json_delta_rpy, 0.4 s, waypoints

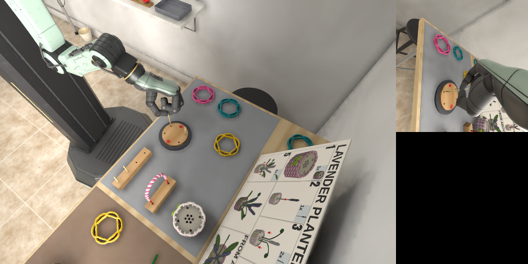R 522 -49 81, 26 -37 -89, 82 57 -1, 0, tips 22 46 129, 25 63 131, 8 53 78, -13 51 69. Camera 791 -397 700, -22 46 -86, 92 40 -2

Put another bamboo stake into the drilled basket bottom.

{"arm": {"position": {"x": 3.6, "y": 0.8, "z": -7.2}, "rotation": {"roll": -1.4, "pitch": 2.6, "yaw": 0.0}, "thumb": {"thumb_x": 1.0, "thumb_y": 4.2, "thumb_z": -2.0}, "index": {"index_x": 0.7, "index_y": -4.1, "index_z": -2.5}, "middle": {"middle_x": 0.0, "middle_y": 0.0, "middle_z": -0.1}, "ring": {"ring_x": 0.0, "ring_y": 0.0, "ring_z": -0.1}}}
